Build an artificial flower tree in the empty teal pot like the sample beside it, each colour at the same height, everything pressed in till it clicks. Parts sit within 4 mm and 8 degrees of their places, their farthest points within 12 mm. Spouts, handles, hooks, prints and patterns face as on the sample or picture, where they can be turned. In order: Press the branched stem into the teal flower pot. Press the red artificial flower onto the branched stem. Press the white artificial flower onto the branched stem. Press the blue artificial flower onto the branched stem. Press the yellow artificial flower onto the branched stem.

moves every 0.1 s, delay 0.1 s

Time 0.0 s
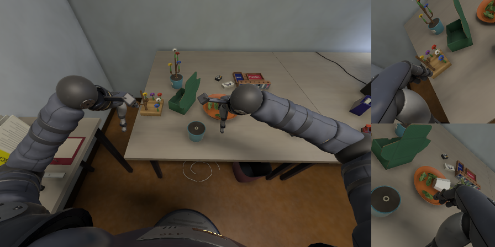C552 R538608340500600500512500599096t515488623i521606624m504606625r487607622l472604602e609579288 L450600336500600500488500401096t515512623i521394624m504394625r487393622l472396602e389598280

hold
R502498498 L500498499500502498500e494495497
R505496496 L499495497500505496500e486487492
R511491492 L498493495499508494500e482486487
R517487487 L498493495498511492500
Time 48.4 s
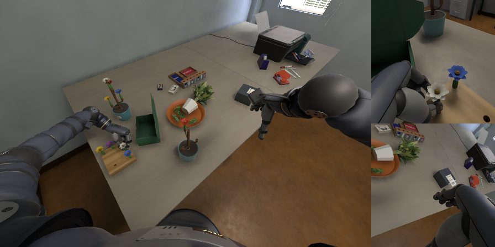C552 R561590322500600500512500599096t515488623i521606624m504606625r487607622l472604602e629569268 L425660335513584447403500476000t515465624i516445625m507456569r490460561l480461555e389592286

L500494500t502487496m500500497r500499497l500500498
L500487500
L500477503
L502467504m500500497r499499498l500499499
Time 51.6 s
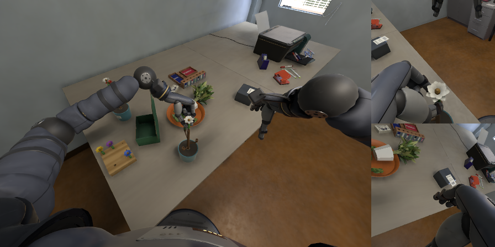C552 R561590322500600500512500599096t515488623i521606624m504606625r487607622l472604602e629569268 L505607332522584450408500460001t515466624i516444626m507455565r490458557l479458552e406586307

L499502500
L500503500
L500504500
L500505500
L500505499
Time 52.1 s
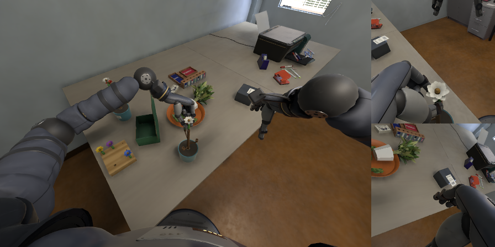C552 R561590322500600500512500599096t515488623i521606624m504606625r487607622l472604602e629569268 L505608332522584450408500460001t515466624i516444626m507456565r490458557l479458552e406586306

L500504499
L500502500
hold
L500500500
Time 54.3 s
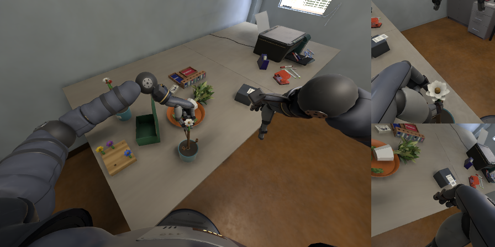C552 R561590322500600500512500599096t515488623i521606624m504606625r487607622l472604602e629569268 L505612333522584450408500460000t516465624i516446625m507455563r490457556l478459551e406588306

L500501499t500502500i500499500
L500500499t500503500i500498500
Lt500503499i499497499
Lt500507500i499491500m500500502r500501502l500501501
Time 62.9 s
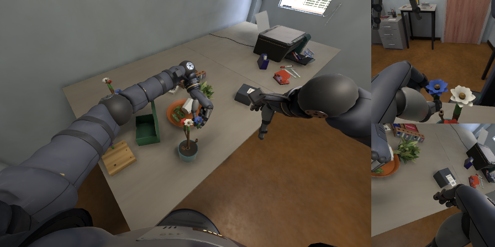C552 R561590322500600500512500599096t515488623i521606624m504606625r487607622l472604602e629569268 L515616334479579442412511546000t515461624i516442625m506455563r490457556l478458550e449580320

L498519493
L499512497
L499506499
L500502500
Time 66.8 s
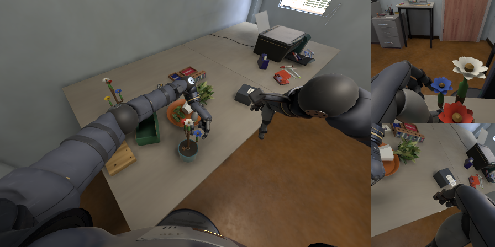C552 R561590322500600500512500599096t515488623i521606624m504606625r487607622l472604602e629568268 L515626336479579442412511547023t515480625i515426626m506457569r490459561l478460555e456582319

L492475525501499500500m500500505r500501505
L480466523500498500500m500500503l500500502
L469462519500495500500r500500502e473481509
L464461515500492501500r500500501l500500501e457485507
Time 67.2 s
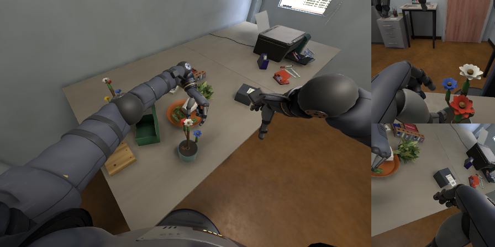C552 R561590322500600500512500599096t515488623i521606624m504606625r487607622l472604602e628569268 L508613345481579442411511543024t515481624i515426626m506457574r490460565l479461558e455573322

L460462511501488501500l500500501e446491505
L459463509500486501500e443492498
L456465508500485501500e445491495
L455468507500484501500e448491493
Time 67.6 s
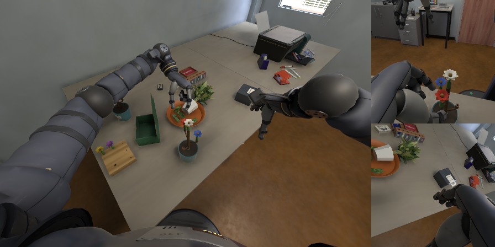C552 R561590322500600500512500599096t515488623i521606624m504606625r487607622l472604602e629569268 L492598350492580440404509525024t515481625i515426626m506457574r490460566l478461559e432569322

L453471506500484501500e449492488
L450475506500484501500e452492485
L447481505500484501500e454494482
L446489503499484501500e456496479
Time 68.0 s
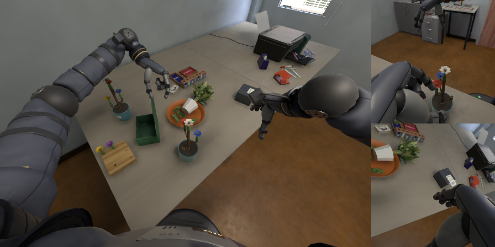C552 R561590322500600500512500599096t515488623i521606624m504606625r487607622l472604602e629569268 L471587353505580440400507501024t515481625i515426626m506457574r490460566l478461559e411566315

L445499501499484501500e457501474
L445507499500484501500e459503472
L447515496500484502500e461504469
L448520493499485501500e463502466
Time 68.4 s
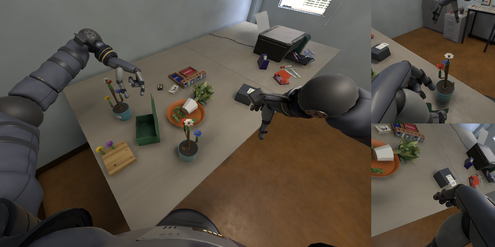C552 R561590322500600500512500599096t515488623i521606624m504606625r487607622l472604602e629569268 L448589352518580442403506477024t515481625i515426626m506457574r490460566l478461559e393567303

L450524491499485501500e466503464
L452527489500484501500
L455530489500484501500
L456533488499484501500
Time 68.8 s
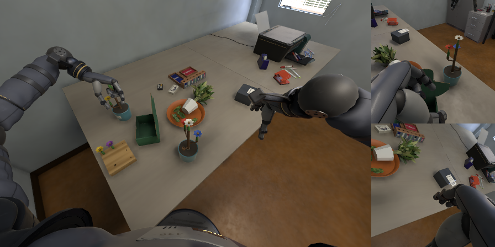C552 R561590322500600500512500599096t515488623i521606624m504606625r487607622l472604602e629569268 L428600348530580448411504455024t515481625i515426626m506457574r490460566l478461559e379568288

L459535489499484501500
L460537489500484502500
L461538490500484502500
L462539490499484501500
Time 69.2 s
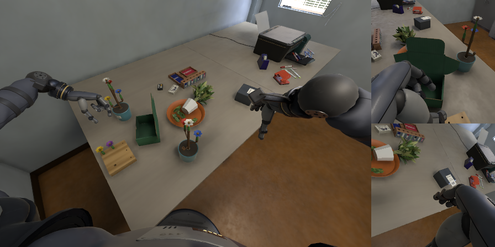C552 R561590322500600500512500599096t515488623i521606624m504606625r487607622l472604602e629569268 L411616344540580455424502435024t515481625i515426626m506457574r490460566l478461559e372568274

L464541490499484501500
L466543491499485501500
L468544491500486501500
L470545491500487501500e499505495
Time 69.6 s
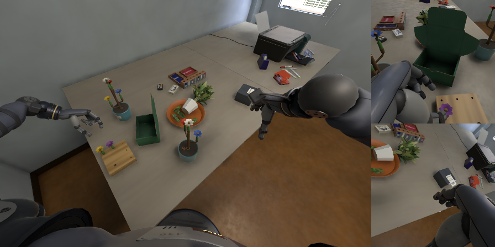C552 R561590322500600500512500599096t515488623i521606624m504606625r487607622l472604602e629569268 L396634340549580464440501420024t515481625i515426626m506457574r490460566l478461559e370569268

L475544491500490501500e502510500
L481540492500493501500
L490535491
L496528492500499500500
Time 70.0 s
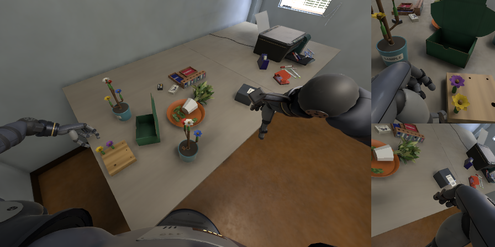C552 R561590322500600500512500599096t515488623i521606624m504606625r487607622l472604602e629568268 L388651337552580470449500414024t515481625i515426626m506457574r490460566l478461559e371574268

L501520494e505515499
L503512496e503511497
L503506498
hold
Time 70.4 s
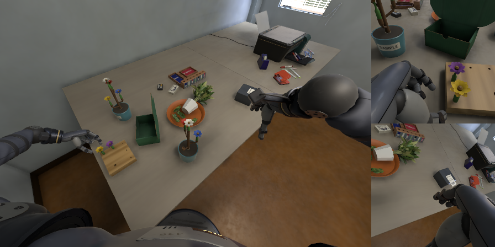C552 R561590322500600500512500599096t515488623i521606624m504606625r487607622l472604602e629569268 L389658335552580470449500414024t515481625i515426626m506457574r490460566l478461559e372579268

hold
hold
L505501497t500495500i500505500
L510503494
L516505490t500495500i500506500e495498489
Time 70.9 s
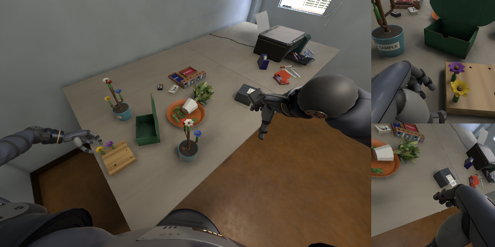C552 R561590322500600500512500599096t515488623i521606624m504606625r487607622l472604602e629569268 L390658334552580470449500414021t515479625i515428626m506457574r490460566l478461559e372579267

L518506489t500495500i500506500e496498486
L516505490i500506500e496497491
L511502494t499496500i500506500
L505501497t499495500i500506500
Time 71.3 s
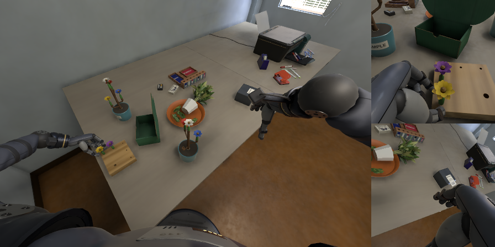C552 R561590322500600500512500599096t515488623i521606624m504606625r487607622l472604602e629569268 L397660330552580470449500414012t516473625i515435626m506457574r490460566l478461559e370577263

Lt500495500i501506500
Lt500495500i501506500
Lt500495500i501506500
Lt500495500i501506500
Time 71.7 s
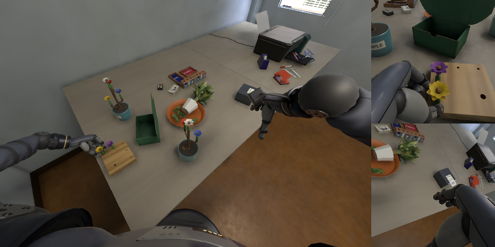C552 R561590322500600500512500599096t515488623i521606624m504606625r487607622l472604602e629568268 L397660330552580470449500414003t515468625i516442626m506457574r490460566l478461559e370577263

Lt500499499i500502499
Lt501494498i501507497
Lt501489496i502512495m500500497r500500497l501499498
Lt501485495i502515494
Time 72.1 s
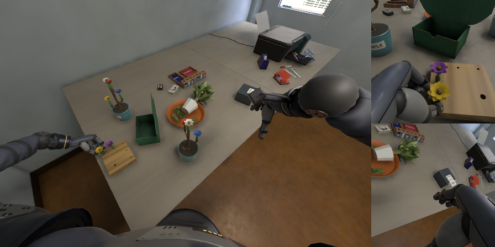C552 R561590322500600500512500599096t515488623i521606624m504606625r487607622l472604602e629568268 L397660330552580470449500414001t515467624i516444625m506457574r490460566l478461559e370577263

Li502514495m500500497r500500497l501499497
Lm500500497r500500497
Lt502486496m500500497l500500498
Lm500500497r500500497l500500498
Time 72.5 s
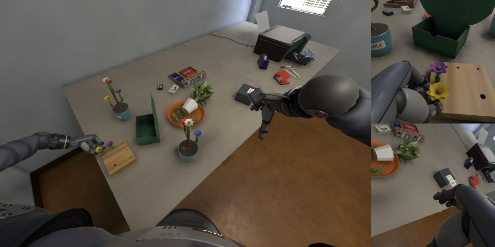C552 R561590322500600500512500599096t515488623i521606624m504606625r487607622l472604602e629568268 L397660330552580470449500414000t515465624i516445625m506456570r490460562l479460556e370577263

hold
L500499500m500500497r500499497l500499498
L500494500
L500486501m500500497r500499497l500499498
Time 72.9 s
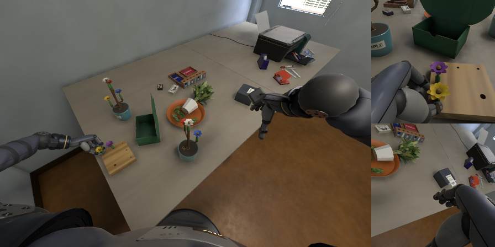C552 R561590322500600500512500599096t515488623i521606624m504606625r487607622l472604602e629568268 L397660330552580470449500414000t515465624i516445625m507456566r490459559l478460554e370576262

L500475503
L500465507
L508458512500499500500m500499498r500499499l500499499
L518455516499498500500
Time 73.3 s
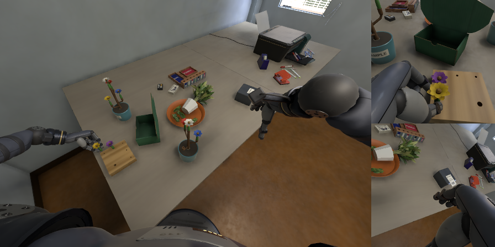C552 R561590322500600500512500599096t515488623i521606624m504606625r487607622l472604602e629568268 L398648332552580470450500414000t515465624i516445625m507456564r490459557l478459552e367568261

L527455516499496500500
L533456515500494500500r499499499
L536458514500493500500
L537460513500492499500
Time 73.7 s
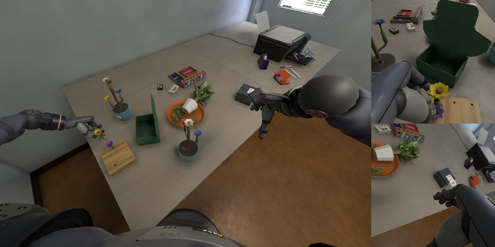C552 R561590322500600500512500599096t515488623i521606624m504606625r487607622l472604602e629568268 L410629339553580473455499410000t515465624i516445625m507455563r490458556l478458551e366560259

L538461512500492499500
L539462511500492500500
L541463509500492500500
L543464507500492499500
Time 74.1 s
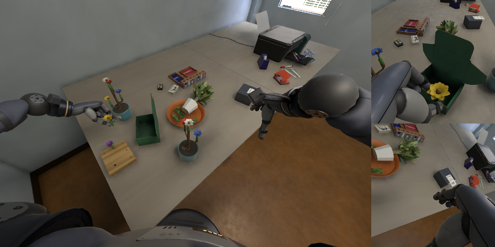C552 R561590322500600500512500599096t515488623i521606624m504606625r487607622l472604602e629568268 L426613344556580479466500406000t515465624i516445625m507455563r490457556l478458551e365557259

L545467506500492499500
L547470505500492500500
L550477504500492500500
L553483503500492500500
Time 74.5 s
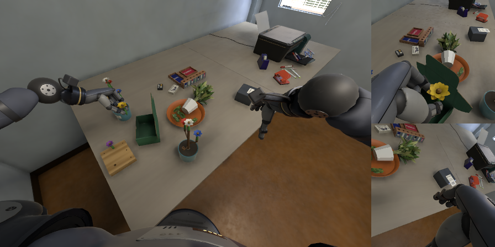C552 R561590322500600500512500599096t515488623i521606624m504606625r487607622l472604602e629568268 L446599346558580486476500403000t515465624i516445625m507455563r490457556l478458551e367562265

L555491501500492499500e515524532
L555497499500491499500
L554505494500491500500
L552513489500492500500
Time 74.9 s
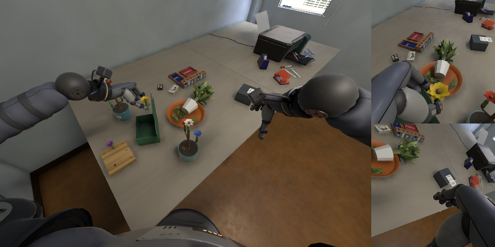C552 R561590322500600500512500599096t515488623i521606624m504606625r487607622l472604602e629568268 L469596346560580493488500401000t515465624i516445625m507455563r490457556l478458551e375574279

L545522481500492500500
L537530474500492500500
L528535468500492500500
L522538466500493500500
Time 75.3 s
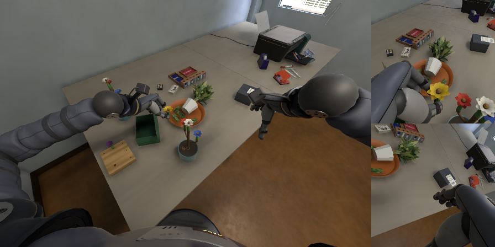C552 R561590322500600500512500599096t515488623i521606624m504606625r487607622l472604602e629568268 L488606338560580499499500400000t515465624i516445625m507455563r490457556l478458551e385588285

L518538469500495500500
L516536474501496500500
L514532483e512523490
L512528491t503487496
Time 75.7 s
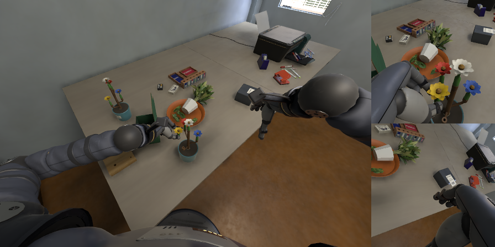C552 R561590322500600500512500599096t515488623i521606624m504606625r487607622l472604602e629568268 L495622325560580504506500400000t515465624i516445625m507455563r490457556l478458551e391601280

L507521497
L503514499
L501506500
L500502500
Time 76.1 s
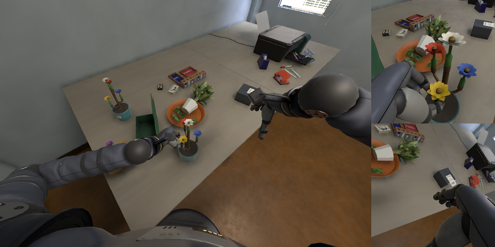C552 R561590322500600500512500599096t515488623i521606624m504606625r487607622l472604602e629568268 L498630324560580504507500400000t515465624i516445626m507455563r490457556l478458551e393604278

hold
hold
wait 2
L499501500
L499503500
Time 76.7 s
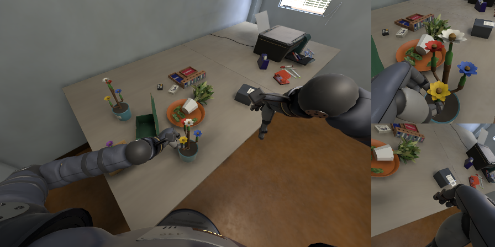C552 R561590322500600500512500599096t515488623i521606624m504606625r487607622l472604602e629568268 L498630324560580504507500400000t515465624i516445626m507455563r490457556l478458551e393604278

L499504500
L500505500
L500506500
L500505500
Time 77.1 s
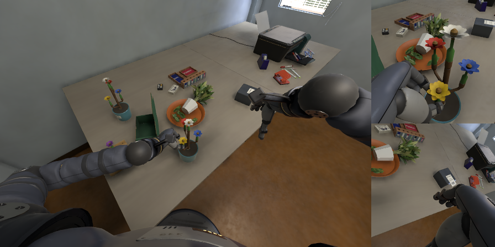C552 R561590322500600500512500599096t515488623i521606624m504606625r487607622l472604602e629568268 L498633324560580504507500400000t516465624i516445626m507455563r490457556l478458551e392605277

hold
hold
hold
L500501499t501483494i503517493
L500502499t503473488i505527486m500500501r500500501
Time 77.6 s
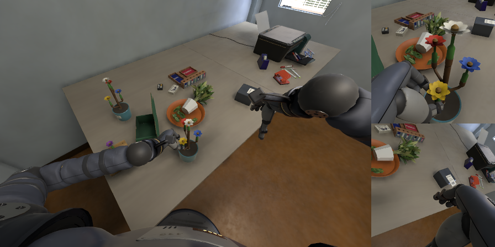C552 R561590322500600500512500599096t515488623i521606624m504606625r487607622l472604602e629568268 L498633324560580504507500400000t516465624i516445626m507455563r490457556l478458551e392605276

L500502500t504468485i507531483
L500502500t504467484i507532482r500499500
L500504500m500500499
L500506500t503475489i505526487r500499499
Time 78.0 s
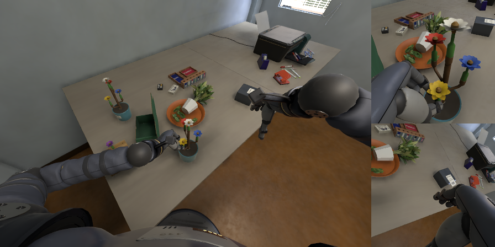C552 R561590322500600500512500599096t515488623i521606624m504606625r487607622l472604602e629568268 L498634324560580504506500400000t515464624i516445625m507455563r490457556l478458551e392605276

L500507500t502483494i503518492m500499498l500500499
L500507500t502482494i504519492
L500507500t502478492i504522490
Lt502474489i505525488m500500501
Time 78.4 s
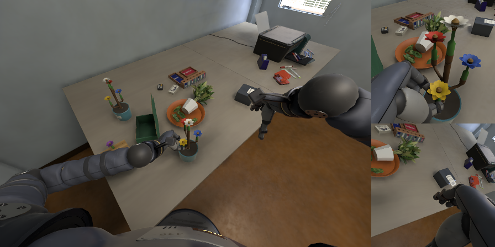C552 R561590322500600500512500599096t515488623i521606624m504606625r487607622l472604602e629569269 L498635324561579505506501400000t516465624i517445625m507454562r490457556l478458550e392606276

L500507500t503471487i506528486
Lt503468485i506531483
Lt502475490i505525488
L500504500t501491497i502509497
L500501500t500501500i500499500
L500500500t500502500i500498500
Lt500503500i499497500
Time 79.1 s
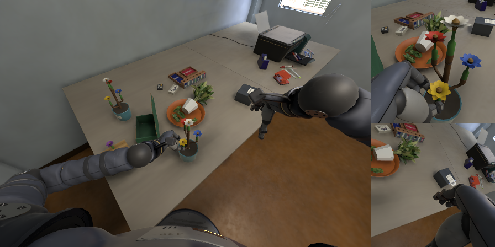C552 R561590322500600500512500599096t515488623i521606624m504606625r487607622l472604602e629568268 L498635324560580504506501400002t516467624i517444626m507454563r490457556l478458550e392606276

L500500500t500504500i499496500m500500499
L499499500t500512500i499485499m500502503r500502504l501502504
L495497500t499513500i499484500m500501504l501503504
L490496500t499509500m500501506r500502507l500501504
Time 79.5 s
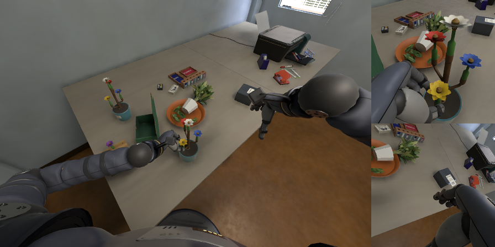C552 R561590322500600500512500599096t515488623i521606624m504606625r487607622l472604602e629568268 L497635324560580504507500400014t516474624i515435625m507456564r490458558l478459552e392605275

L486495498m500500506l500500502
L483494496m500500506l501500502e483482495
L478493493m499501505r500500502l501500502
L474493490r500500502
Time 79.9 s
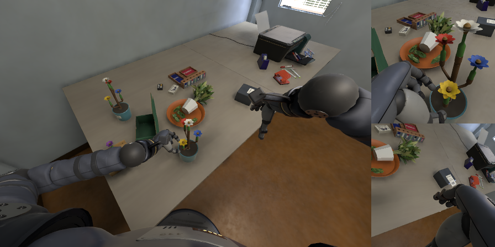C552 R561590322500600500512500599096t515488623i521606624m504606625r487607622l472604602e629569268 L491633323560580504507500400025t515481624i515426626m507456572r490459563l478460556e384598273

L474494489m500500502r500500502l500500502
L478495489
L484496492r500501501l500500502
L490498495
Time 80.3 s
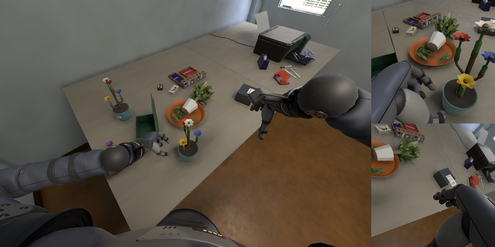C552 R561590322500600500512500599096t515488623i521606624m504606625r487607622l472604602e629569268 L481630319560580504507500400025t515481624i515426626m506456574r490459565l478460558e376588267

L495499498
Ll501501501
hold
L500500500
